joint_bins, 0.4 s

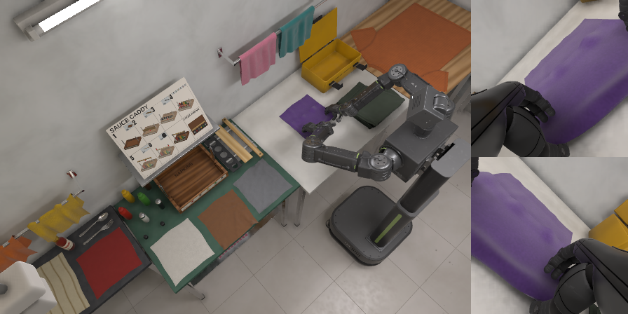R joints 79 25 -121 92 26 -55 105, 555 -83 28, 7 0 -100, 100 0 7, 39, tips 12 13 105, 18 65 106, 3 65 105, -11 66 102, -23 67 91. L joints 77 26 -117 92 25 -56 101, 555 84 28, 7 0 -100, -100 0 -7, 39, tips 13 -13 104, 18 -65 106, 3 -65 106, -10 -66 102, -23 -67 92. Torso joints 778. Base. Camera -142 1005 1821, 43 -24 -87, -64 -77 -10

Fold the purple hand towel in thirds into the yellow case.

125 127 128 125 126 129 129 124 128 128 128 128 128 128 128 128 128 128 128 128 128 128 128 125 127 128 125 125 129 129 125 128 128 128 128 128 128 128 128 128 128 128 128 128 128 128 128 128 128 128
